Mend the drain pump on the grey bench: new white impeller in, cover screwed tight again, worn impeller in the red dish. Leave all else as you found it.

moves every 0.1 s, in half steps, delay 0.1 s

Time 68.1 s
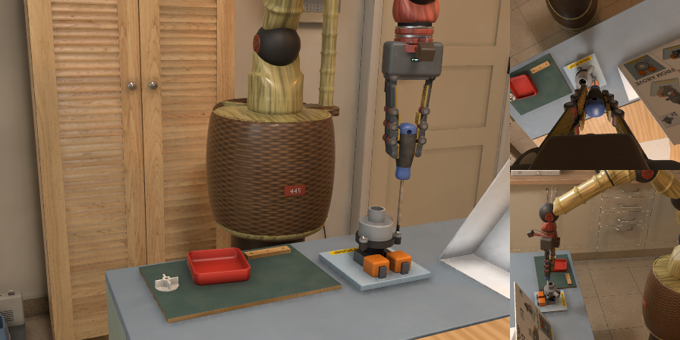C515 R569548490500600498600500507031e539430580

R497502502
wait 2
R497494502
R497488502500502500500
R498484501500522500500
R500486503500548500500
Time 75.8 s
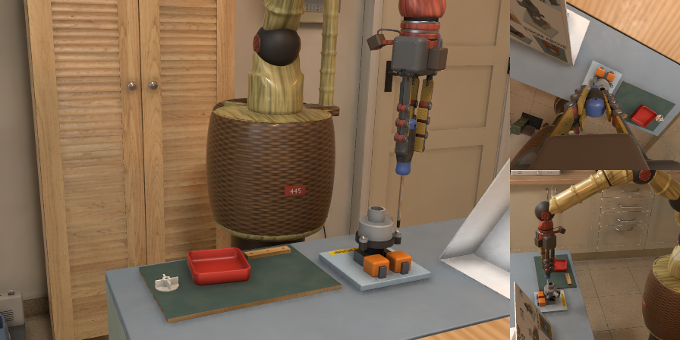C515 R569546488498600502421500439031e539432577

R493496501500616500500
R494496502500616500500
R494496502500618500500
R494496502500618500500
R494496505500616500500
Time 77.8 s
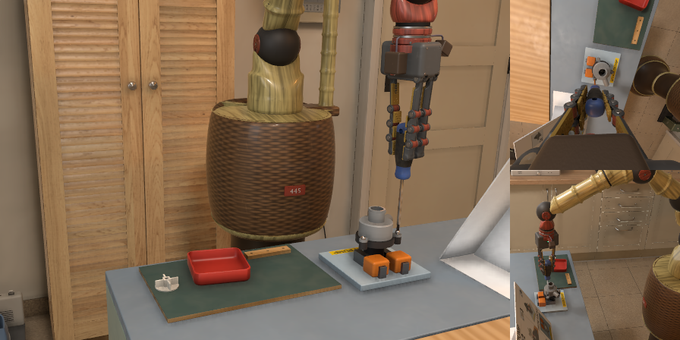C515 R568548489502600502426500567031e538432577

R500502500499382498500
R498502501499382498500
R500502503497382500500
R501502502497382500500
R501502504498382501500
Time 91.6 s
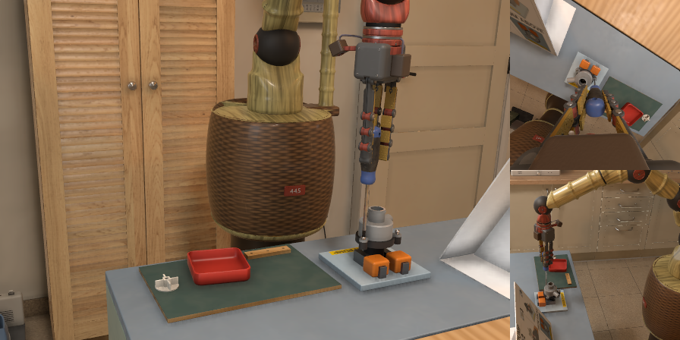C515 R552548482498600501460500408031e532433574

R499502506498390501500
R499502506498390501500
R498502507500390500500
R497502505500392500500
R497502505499392498500
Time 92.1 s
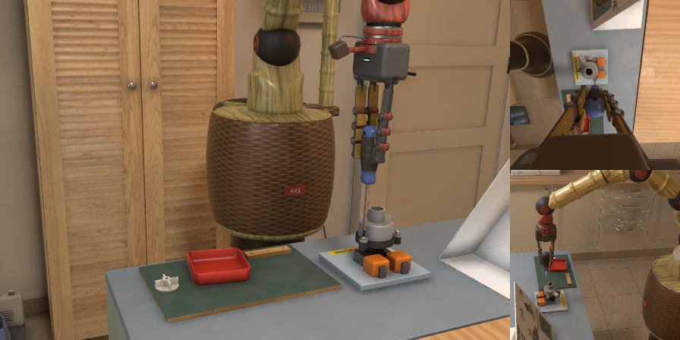C515 R552548482498600499557500418031e532432575

R497502505499390498500
R495502504497394500500
R497502502498422501500
R497502502500452500500
R498502504500476500500
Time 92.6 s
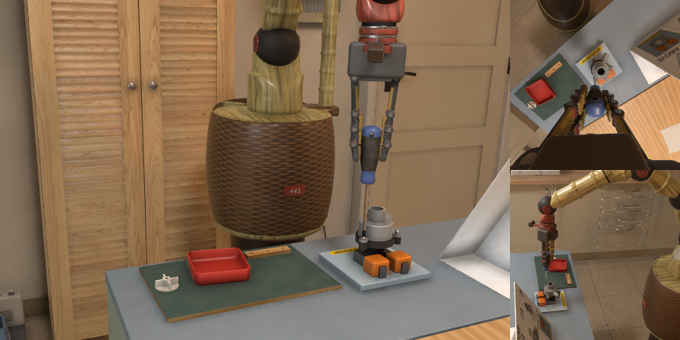C515 R552548483499600498600500490031e532432576

hold
R498502504
hold
hold
R497494502
R497488502500504500500
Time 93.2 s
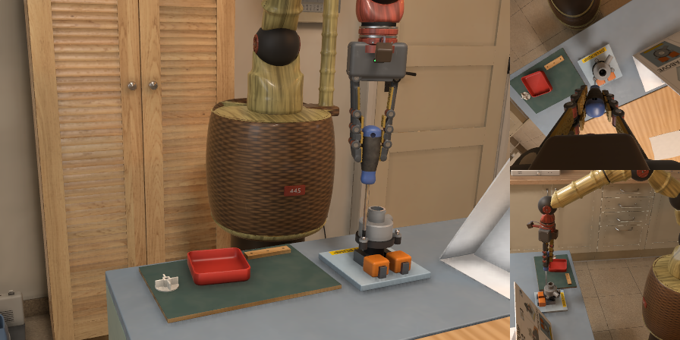C515 R552548483500600498600500497031e532431576

R497484502500524500500
R500484503500548500500
R501490502500580500500
R503494500498604501500
R502498499498614501500
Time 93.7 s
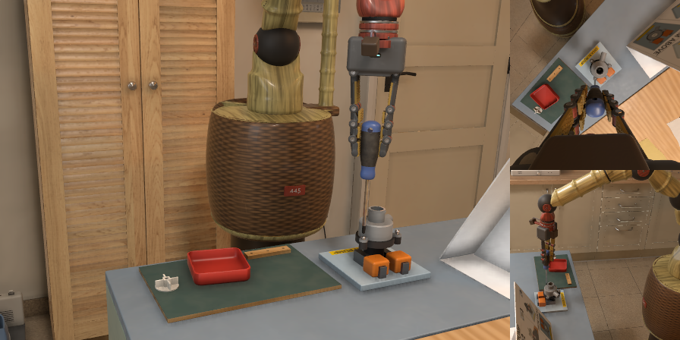C515 R552546483499600498588500452031e532431577

R502498499500616500500
R502496499502616499500
R499496498500618500500
R498496497501618502500
R497496500500616500500
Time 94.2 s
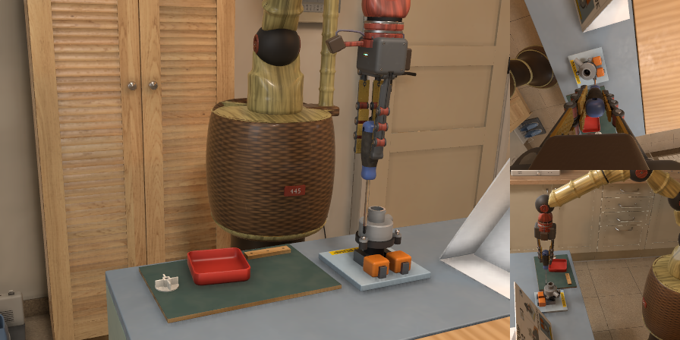C515 R552546482497600500497500400031e533432575

R496496498500616500500
R494496499500618500500
R494496499500618500500
R496496501500618500500
R496496501500616500500
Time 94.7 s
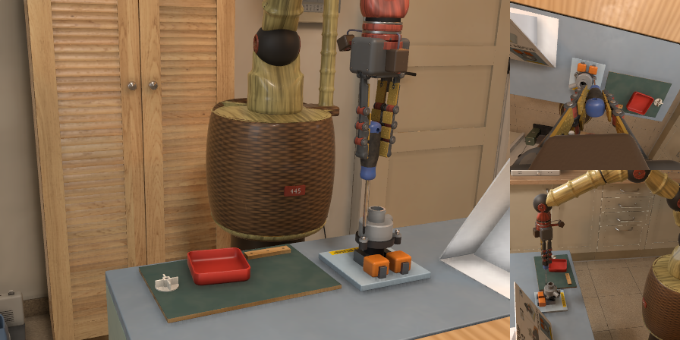C515 R551546481499600502409500458031e532433573

R494496502500616500500
R495496504500618500500
R497496505500618500500
R497496505500616500500
R497496505500616500500
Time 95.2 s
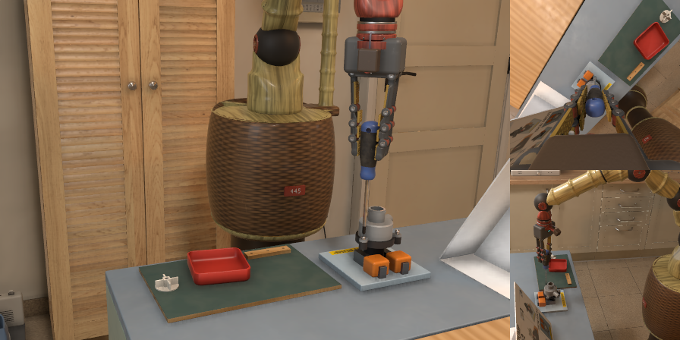C515 R551546481502600502422500562031e531432574

R497498505500618500500
R498498507500614500500
R499500506500594500500
R501502504500568500500
R500504503500536500500
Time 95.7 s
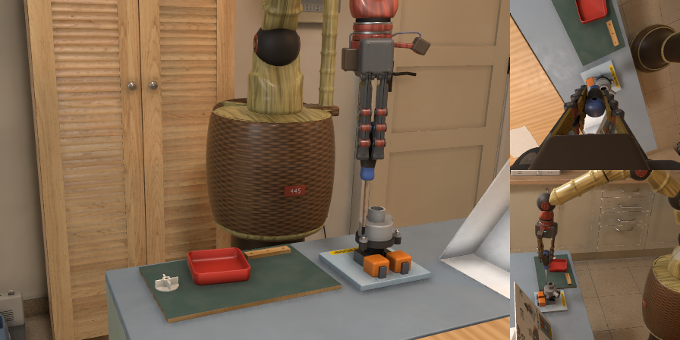C515 R550547482502600500509500600031e530431576

R498506501500510500500
R497506502500488500500
R497504502500472500500
R498502501500456500500
R498502501500442500500
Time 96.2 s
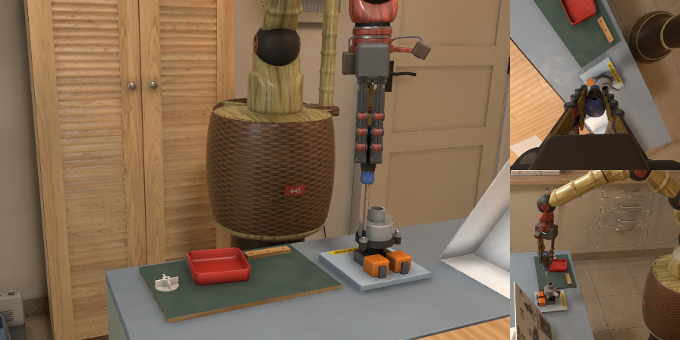C515 R550548482503600500505500600031e530432575

R499502498500418500500
R499502498500394500500
R500502500499384498500
R500502500497382500500
R501502502497382500500
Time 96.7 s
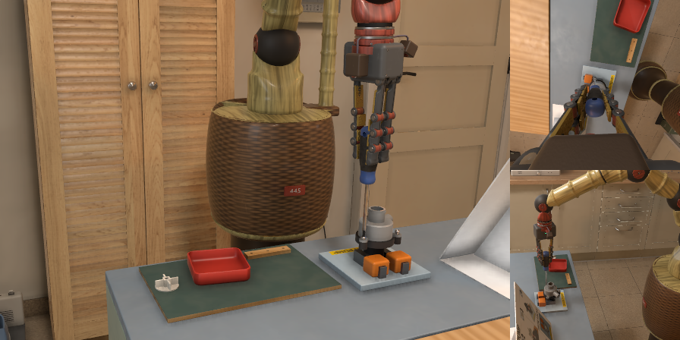C515 R551548481502600502426500567031e531434573

R501502502500382500500
R501502502500382500500
R501502502500382500500
R501502504499382498500
R501502504499382498500
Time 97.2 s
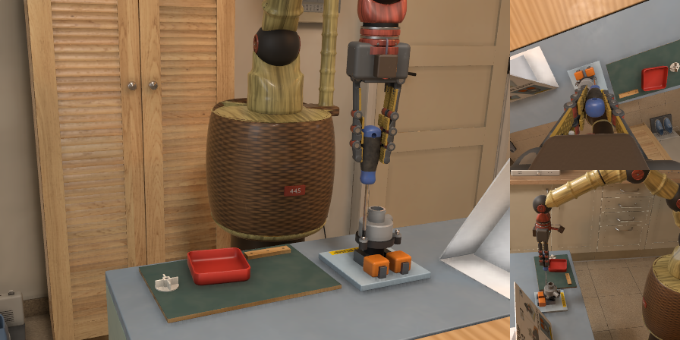C515 R552548481499600503407500464031e532434572

R501502504497382500500
R501502504498382501500
R499502506500382500500
R499502506500382500500
R498502507499384498500
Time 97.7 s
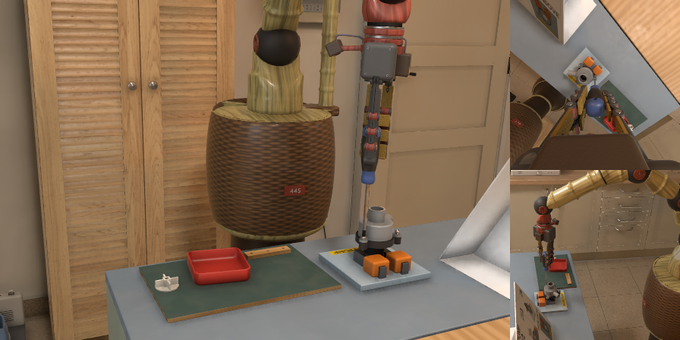C515 R552548482498600501489501401031e533433574

R498502507497384500500
R497502505497382500500
R497502505498382501500
R495502504500382500500
R495502504499388498500
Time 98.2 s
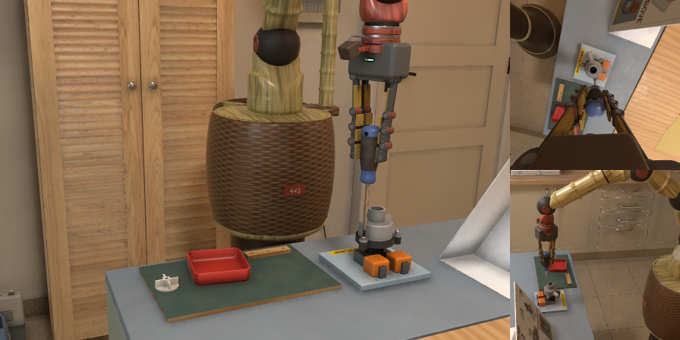C515 R552548483498600498583500444031e532432576

R495502504499416498500
R495502504497448500500
R497502502498474501500
R497502502500490500500
hold
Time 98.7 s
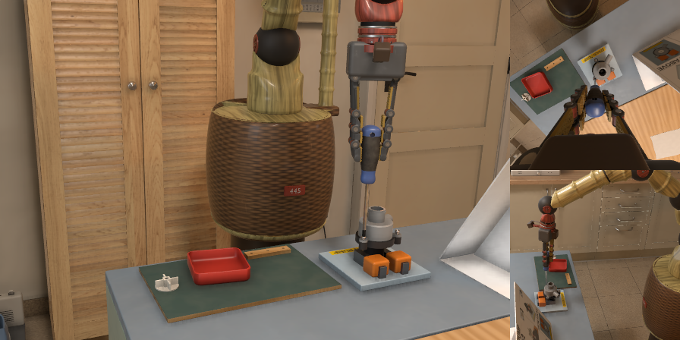C515 R552548483500600497600500496031e531431576

R498502504
hold
R498494504
R498488504500504500500
R498484501500524500500
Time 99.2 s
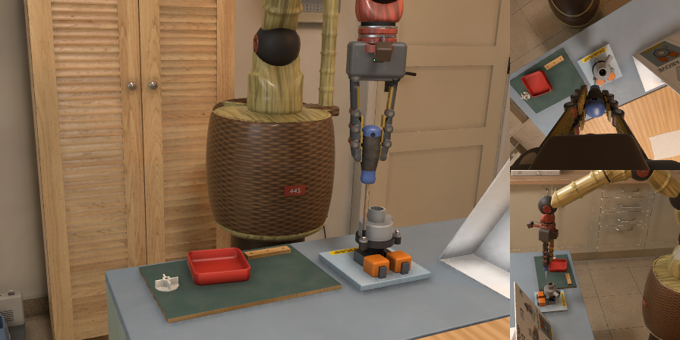C515 R551548483500600497600500497031e531431577

R500484503500548500500
R501490502500578500500
R502494499500604500500
R502498499500616500500
R502498499501616502500
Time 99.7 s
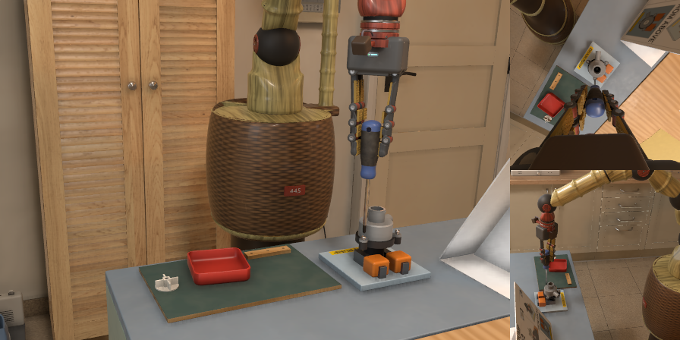C515 R552546482499600498575500434031e532431577

R499496498501616502500
R499496498498618501500
R497496500500618500500
R497496500500616500500
R496496498500616500500
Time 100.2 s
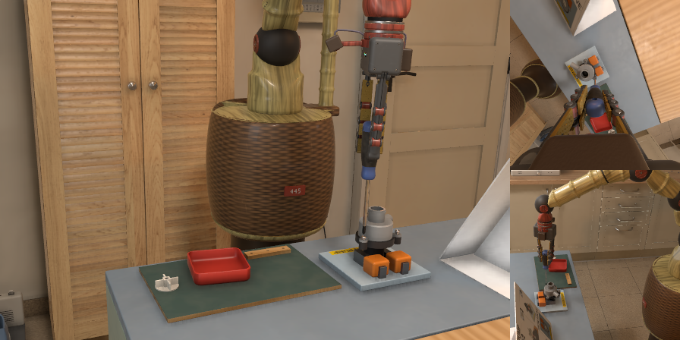C515 R552546482497600501475500403031e532433574

R496496498500618500500
R494496499500618500500
R496496501500616500500
R494496502500616500500
R494496502500618500500
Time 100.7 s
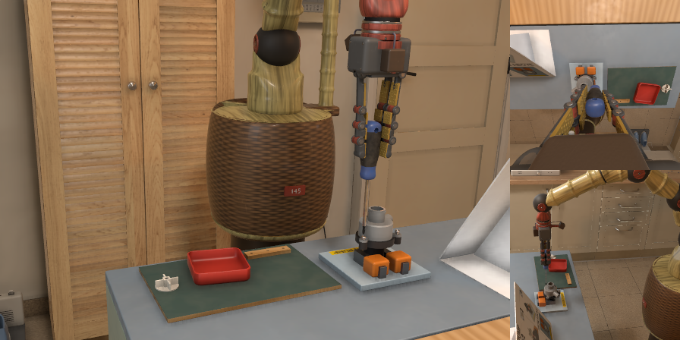C515 R551546481499600502402500478031e532433573

R495496504500618500500
R497496505500618500500
R497496505500616500500
R497496505500616500500
R497498505500618500500
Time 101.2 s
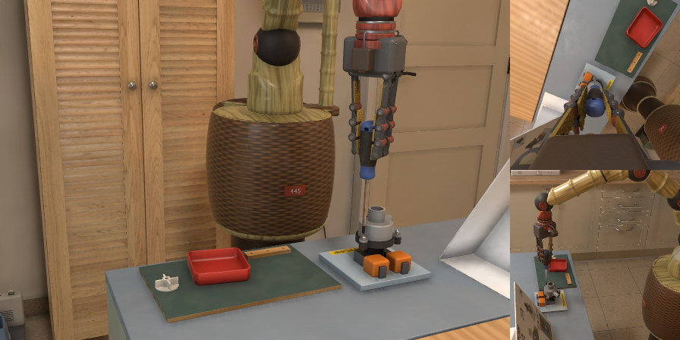C515 R550546482502600502437500578031e530432575

R499498506500614500500
R499500506500592500500
R498502504500568500500
R500504503500538500500
R500506503500510500500
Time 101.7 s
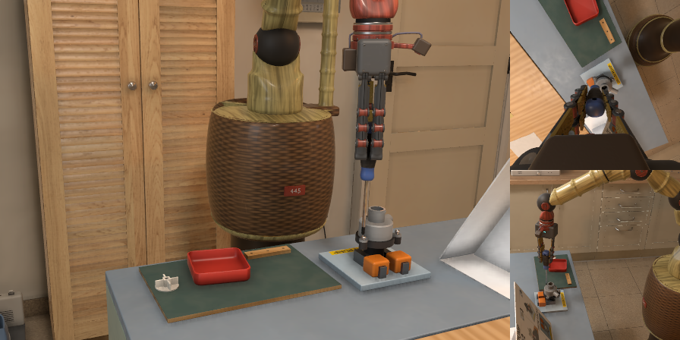C515 R550547482503600500517500599031e530431575

R500506503500488500500
R498504501500472500500
R497504500500456500500
R497502500500442500500
R497502500500418500500
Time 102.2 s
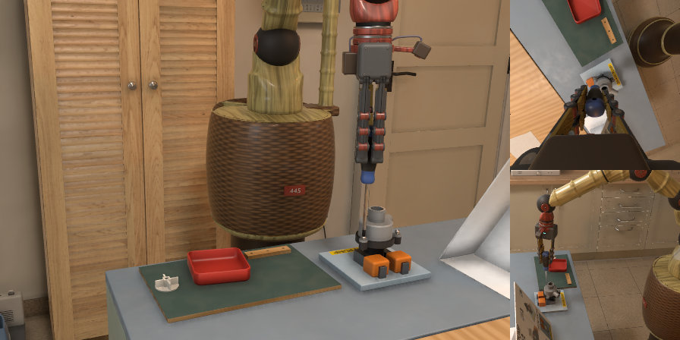C515 R550548482503600500500500600031e530432574

R498502501499394498500
R500502500499384498500
R500502500498382501500
R501502502498382501500
R501502502500382500500
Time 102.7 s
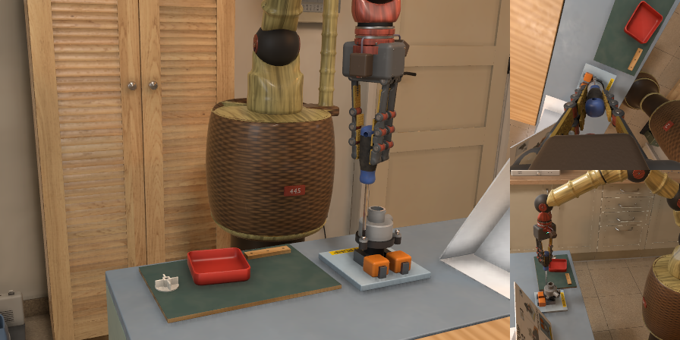C515 R551548481502600502419500559031e531434573

R501502502500382500500
R501502502500382500500
R500502503499382498500
R501502504499382498500
R501502504498384501500
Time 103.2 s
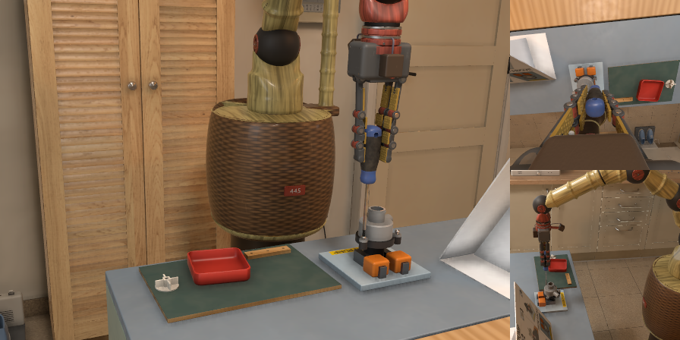C515 R552548481499600503411500454031e532434572

R501502504498384501500
R499502506500382500500
R498502507499382498500
R498502507499382498500
R497502505500382500500
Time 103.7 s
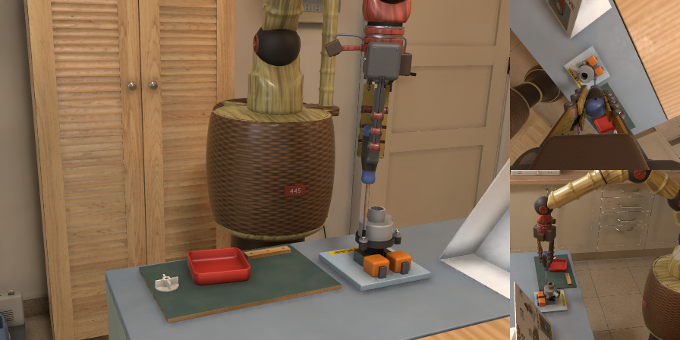C515 R552548482498600500510500401031e533433575

R497502505498382501500
R497502505497382500500
R495502507499382498500
R495502504500388500500
R495502504500416500500
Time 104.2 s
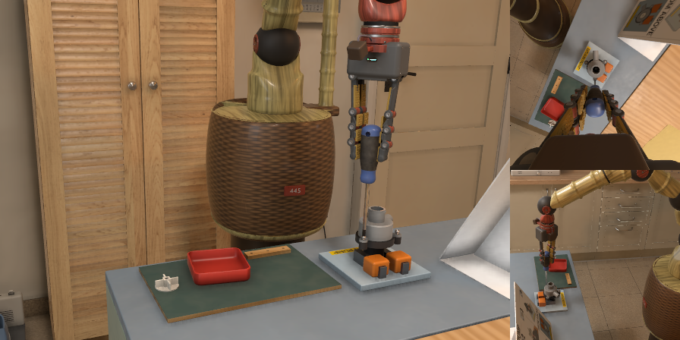C515 R552548483499600498593500463031e532431576

R497502502500448500500
R497502502499474498500
hold
hold
hold
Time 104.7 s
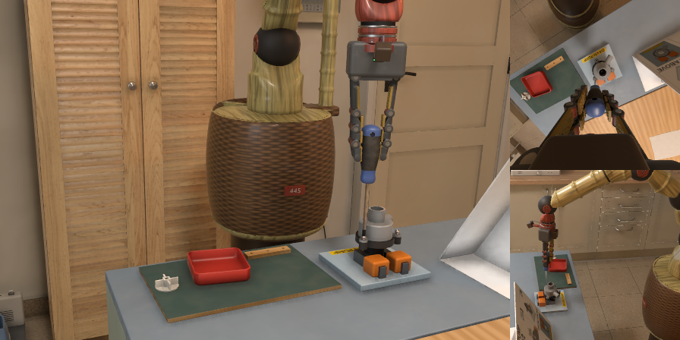C515 R551548483500600498600500497031e531431576

R500494503
R500488503500504500500
R500484503500522500500
R500484503500548500500
R500490503500580500500
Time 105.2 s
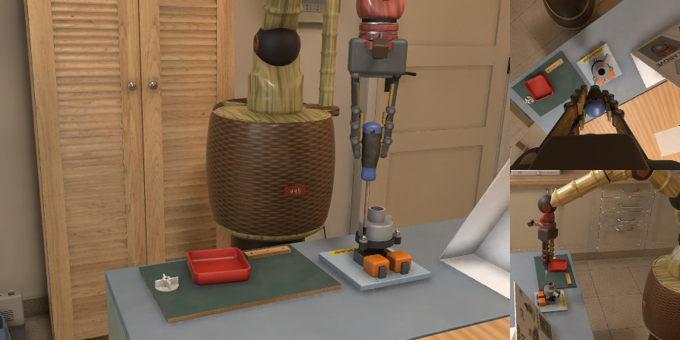C515 R552546483499600498598500478031e531430577

R500494500500604500500
R502498499500614500500
R500498497501616502500
R499496498501616502500
R499496498498616501500
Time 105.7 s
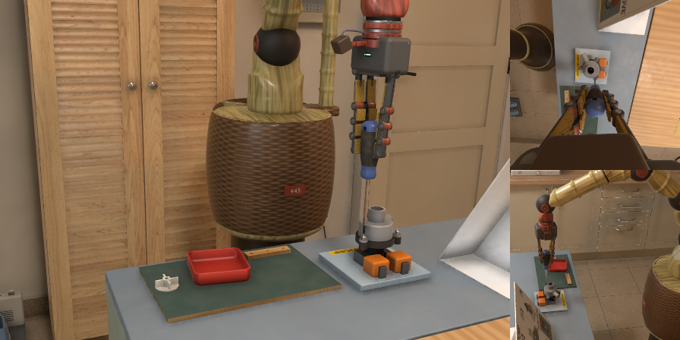C515 R552546482498600499540500409031e532431576

R499496498498618501500
R497496500500618500500
R497496500502618499500
R496496498500616500500
R494496499500616500500
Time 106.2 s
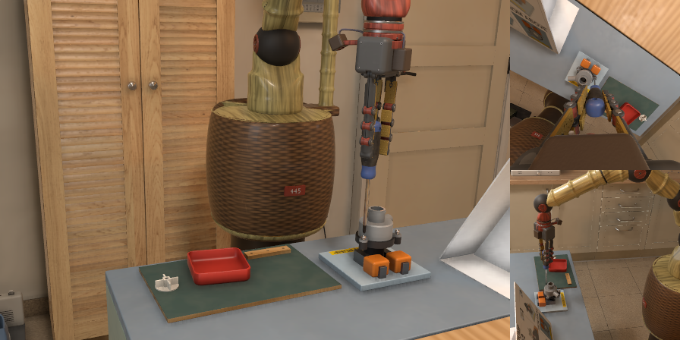C515 R552546481498600502428500430031e532433574

R494496502500618500500
R494496502500618500500
R494496502500618500500
R495496504500616500500
R495496504500616500500
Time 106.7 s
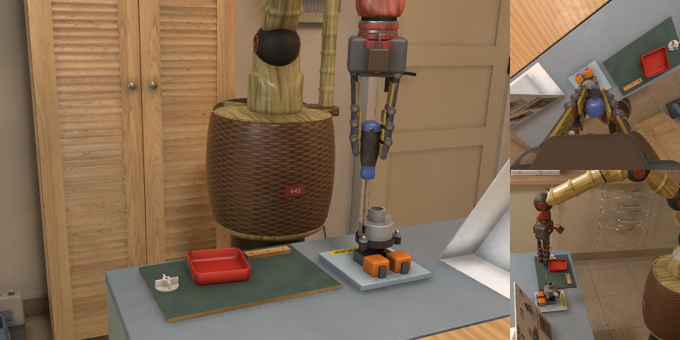C515 R551546481501600502406500533031e531433574

R495496504500618500500
R497496505500618500500
R499498506500616500500
R499498506500612500500
R499500506500594500500
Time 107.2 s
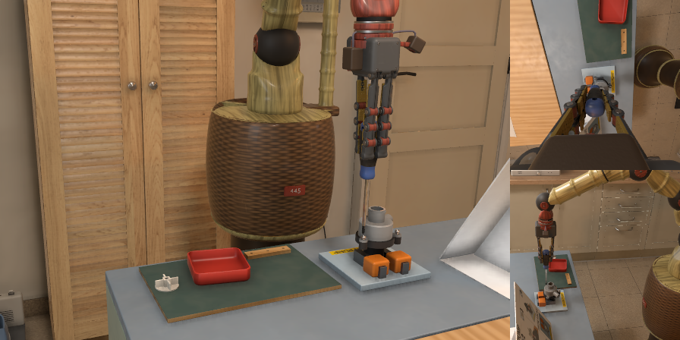C515 R550546482502600500486500599031e530432575

R499502506500568500500
R498504504500536500500
R500506503
R498506501500488500500
R498504501500472500500
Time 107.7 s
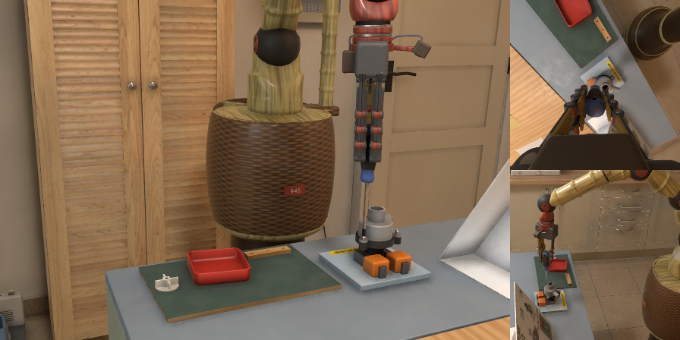C515 R550548482503600500515500599031e530432575

R497504500500458500500
R497502500500442500500
R497502500500416500500
R500502500498394501500
R500502500498384501500
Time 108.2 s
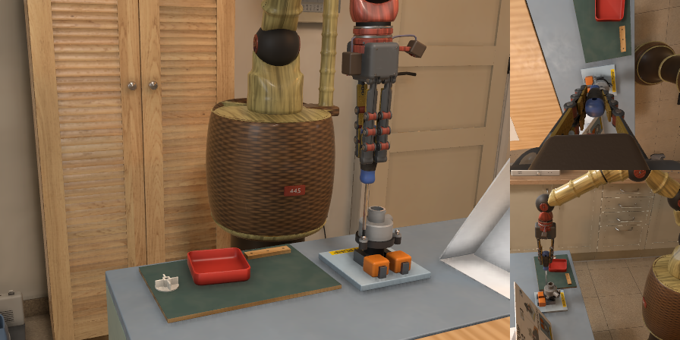C515 R551548482502600502451500587031e530433574

R500502500499382498500
R500502500499382498500
R501502502500382500500
R501502502498382501500
R501502502500384500500
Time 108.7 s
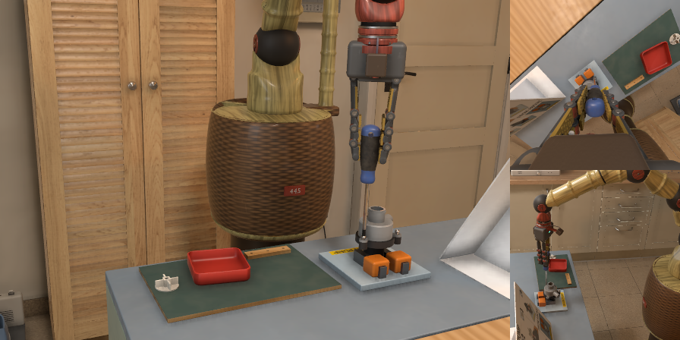C515 R551548481500600503400500496031e532434573

R500502503499384498500
R501502504499382498500
R501502504497382500500
R501502504498382501500
R499502506500382500500
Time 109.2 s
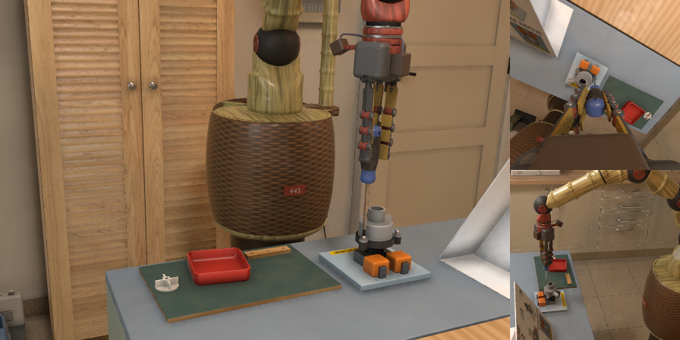C515 R552548482498600501457500410031e533434573

R499502506500382500500
R498502507499382498500
R498502507499382498500
R497502505497382500500
R497502505498382501500
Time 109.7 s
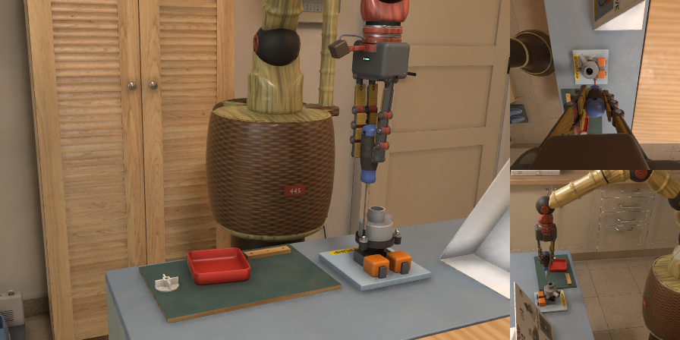C515 R552548483498600499561500421031e532432575

R495502504500382500500
R495502504499388498500
R495502504499416498500
R495502504497448500500
R497502502500474500500
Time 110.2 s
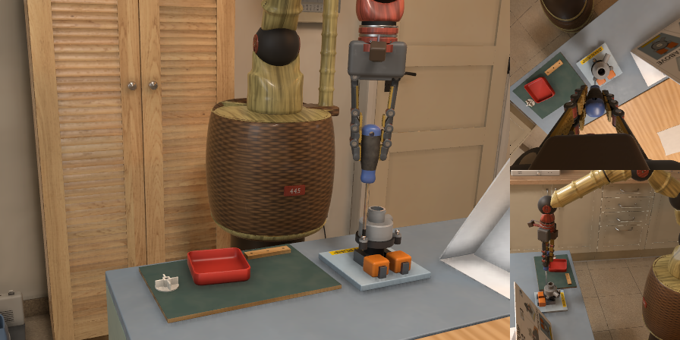C515 R551548483500600497600500493031e532431576

R497502502500492500500
hold
hold
R498496504
R500488503500502500500
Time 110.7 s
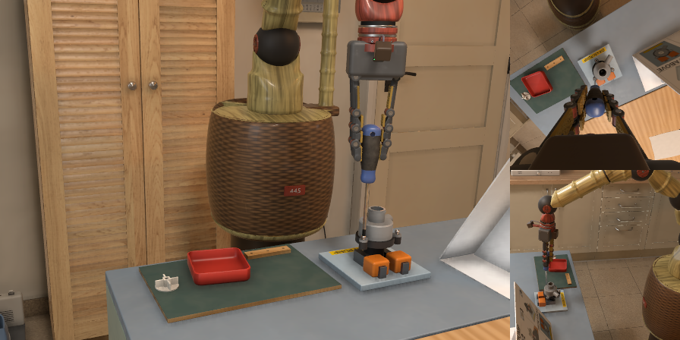C515 R551548483500600497600500496031e531431577

R498484501500522500500
R498484501500548500500
R500490503500580500500
R503494500500604500500
R502496499501614502500
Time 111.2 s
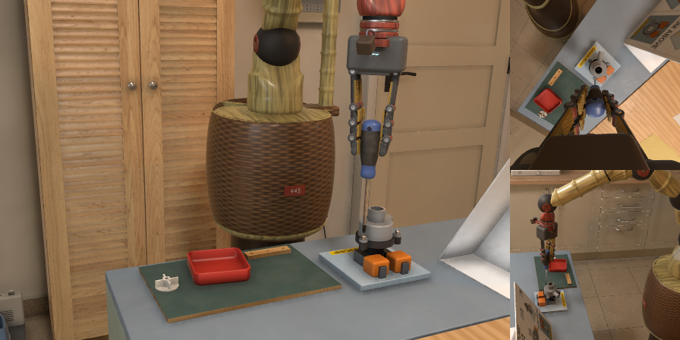C515 R552545483499600498582500443031e532431577

R500498497501616502500
R500498497498618501500
R499496498498618501500
R497494500500616500500
R497496500500616500500
